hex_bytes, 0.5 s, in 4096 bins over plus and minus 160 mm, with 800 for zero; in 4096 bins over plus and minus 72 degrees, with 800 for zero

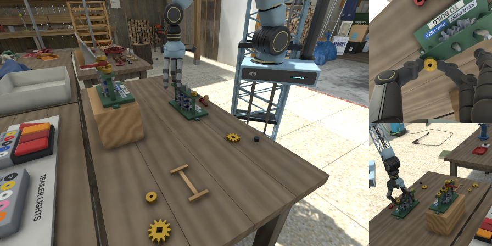R -50 298 924, 0 100 0, -12 0 -99, 22, tips 0 -24 175, 30 95 176, 0 21 177, -30 95 176. Base. Camera 436, -1 52 85, 100 2 0

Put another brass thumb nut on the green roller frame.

7FA7FA8138007FD995F44800800800800800800800800800800800800800800800
